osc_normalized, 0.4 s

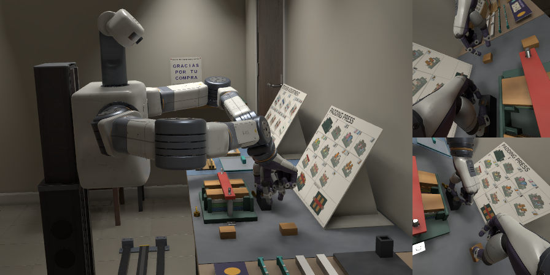R 470 -185 888, 0 0 -100, 77 63 0, 15, tips 15 26 124, 15 68 126, 6 44 75, -10 40 66, -22 39 60. L 476 -24 844, 0 0 -100, -50 86 0, 9, tips 18 -29 106, 18 -62 108, 6 -43 72, -10 -41 64, -21 -39 58. Base. Camera 213 -1449 1328, 6 98 -21, 100 -7 -3

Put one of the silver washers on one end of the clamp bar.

[0.000, 0.000, 0.000, 0.000, 0.000, 0.000, 0.69, 0.000, 0.000, 0.000, 0.000, 0.000, 0.000, 0.000, 0.000, 0.000, 0.000, 0.000, 0.000, 0.000, 0.000, 0.000, -0.057, -0.037, 0.185, 0.000, 0.000, 0.000, 1.00, 0.000, 0.000, 0.000, 0.004, 0.006, -0.002, 0.001, -0.001, -0.028, 0.000, 0.000, -0.024, -0.003, 0.000, -0.017, 0.000, 0.000, 0.000]
